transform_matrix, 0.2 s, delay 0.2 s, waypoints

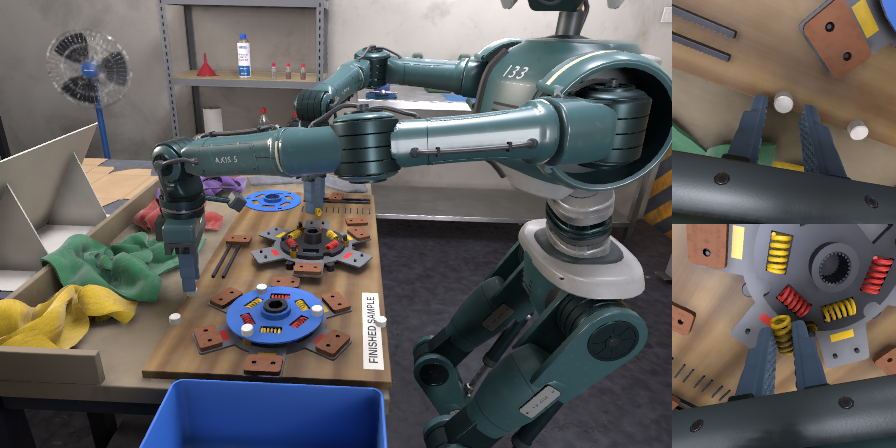R 454 -62 92, 0 0 -100, 57 82 0, 15. L 641 177 46, 1 1 -100, -17 99 0, 29. Base. Camera 366 847 455, 4 -91 -40, -100 -5 2
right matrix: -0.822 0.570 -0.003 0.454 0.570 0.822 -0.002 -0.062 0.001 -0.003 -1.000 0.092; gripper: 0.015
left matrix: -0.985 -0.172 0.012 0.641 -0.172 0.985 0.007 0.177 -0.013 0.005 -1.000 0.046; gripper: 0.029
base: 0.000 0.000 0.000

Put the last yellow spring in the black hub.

right matrix: -0.991 0.132 0.001 0.450 0.132 0.991 0.002 0.021 -0.001 0.002 -1.000 0.092; gripper: 0.000
left matrix: -0.985 -0.172 0.011 0.640 -0.172 0.985 0.007 0.178 -0.012 0.005 -1.000 0.046
